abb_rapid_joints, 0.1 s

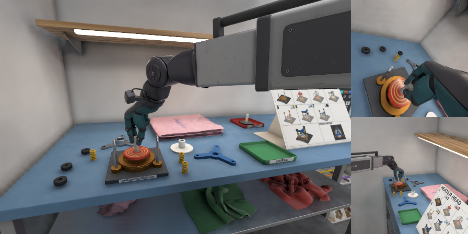R joints -42 84 81 -6 -47 10, 544 452 90, 0 0 -100, 82 57 0, 6, tips 15 38 122, 23 59 122, 6 58 123, -8 29 64, -17 31 56. Torso joints 715. Base. Camera 72 425 291, 95 -18 -26, -18 -98 2
MoveAbsJ [-42.2,83.5,80.9,-5.8,-47.1,9.9], vmax, fine, tool0;
g_MoveTo 6.0;
Set_thumb [14.8,37.6,121.9];
Set_index [23.1,59.3,121.8];
Set_middle [6.0,57.9,122.6];
Set_ring [-7.9,28.9,63.8];
Set_little [-17.4,30.8,56.4];
Set_torso [714.8];
Set_base [0.0,0.0,0.0];

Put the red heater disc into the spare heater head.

MoveAbsJ [-42.2,83.2,79.1,-5.8,-46.2,10.0], vmax, fine, tool0;
g_MoveTo 0.0;
Set_thumb [12.9,47.8,118.3];
Set_index [23.1,57.2,121.4];
Set_middle [5.6,49.9,119.4];
Set_ring [-8.2,28.8,62.9];
Set_little [-16.2,30.7,57.6];
